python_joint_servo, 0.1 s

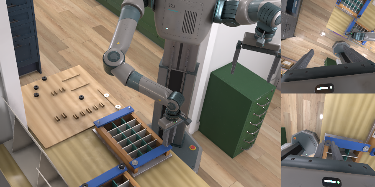R joints 69 3 -94 80 69 -81 22, 574 88 963, 1 0 -100, 83 -55 1, 28. L joints 138 48 -120 92 -60 97 -142, 576 360 1454, 0 0 -100, 0 -100 0, 128. Torso joints 925. Base. Camera 1837 224 2320, -74 -17 -65, -28 96 7
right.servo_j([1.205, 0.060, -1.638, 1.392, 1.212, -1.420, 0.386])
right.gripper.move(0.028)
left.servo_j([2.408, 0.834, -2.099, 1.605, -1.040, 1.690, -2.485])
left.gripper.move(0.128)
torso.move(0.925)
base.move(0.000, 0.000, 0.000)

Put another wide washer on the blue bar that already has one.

right.servo_j([1.196, 0.060, -1.638, 1.382, 1.214, -1.413, 0.376])
right.gripper.move(0.001)
